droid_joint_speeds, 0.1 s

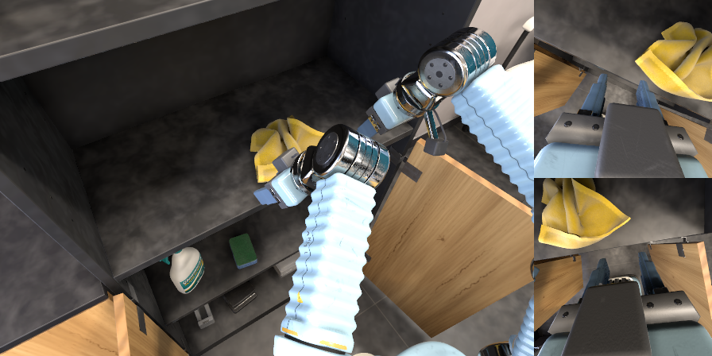R joints -50 23 -40 52 -9 91 8, 542 -164 962, 40 1 -92, 2 -100 0, 50. L joints -25 24 25 67 -54 88 58, 547 59 928, 55 16 -82, 27 -96 0, 50. Torso joints 242. Camera 242 250 1437, 52 -30 -80, -51 -86 0

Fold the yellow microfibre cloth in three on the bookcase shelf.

[0.01, 0.04, 0.00, -0.07, -0.02, -0.20, 0.04, 0.47, -0.02, 0.35, 0.13, -1.09, 0.24, 0.46, -1.08, 0.47, 0.000]
